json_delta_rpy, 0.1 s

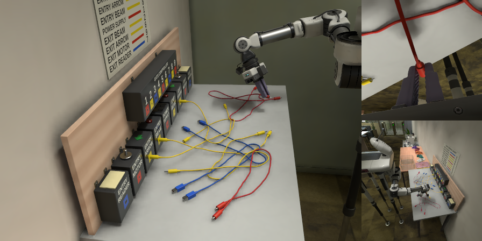R 501 -242 78, -46 24 -86, -46 -89 0, 11. Base. Camera 515 1052 643, 24 -85 -47, -97 -23 -8

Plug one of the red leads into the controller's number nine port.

{"arm": {"position": {"x": 11.6, "y": 3.0, "z": 11.7}, "rotation": {"roll": 0.0, "pitch": 0.1, "yaw": -7.0}, "grip": 0.00}}
